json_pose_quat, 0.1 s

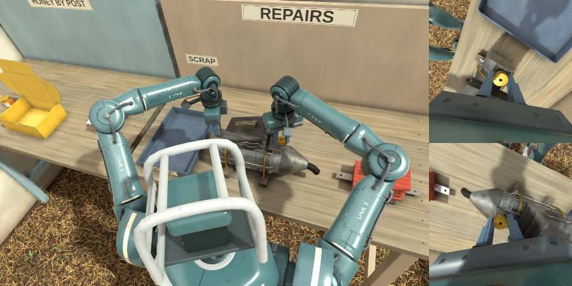R 453 -68 175, 0 1 -100, -52 85 1, 29. L 461 155 174, 0 -1 -100, 96 27 0, 28. Base. Camera -171 -165 921, 57 31 -76, 33 -93 -13
{"right": {"position": [0.453, -0.068, 0.175], "rotation": [0.000, 0.271, -0.963, -0.004], "gripper": 0.029}, "left": {"position": [0.461, 0.155, 0.174], "rotation": [0.004, 0.606, 0.795, -0.003], "gripper": 0.028}, "base": [0.000, 0.000, 0.000]}

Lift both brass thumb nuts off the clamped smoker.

{"right": {"position": [0.453, -0.068, 0.179], "gripper": 0.020}, "left": {"position": [0.461, 0.155, 0.178], "gripper": 0.020}}
